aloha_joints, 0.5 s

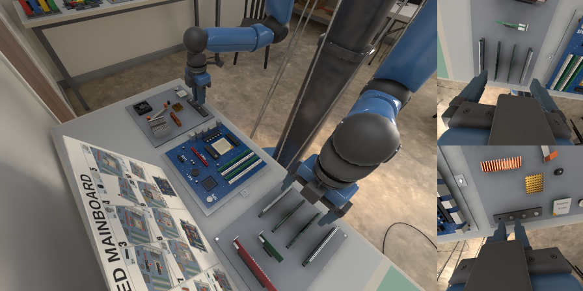R joints 9 -15 115 0 -100 -9, 337 -257 59, 0 0 -100, 0 -100 0, 21. L joints 8 -3 116 0 -113 -8, 399 262 126, 0 0 -100, 0 -100 0, 94. Torso joints 786. Base. Camera 675 271 556, -40 -47 -78, -78 62 3
[0.144, -0.060, 2.030, 0.000, -1.971, -0.144, 1.00, 0.164, -0.264, 2.006, 0.005, -1.744, -0.166, 0.22, 0.786, 0.000, 0.000, 0.000]

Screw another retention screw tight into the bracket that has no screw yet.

[0.143, -0.059, 2.030, 0.000, -1.971, -0.143, 1.00, 0.175, -0.266, 1.965, 0.001, -1.699, -0.179, 0.22, 0.786, 0.000, 0.000, 0.000]
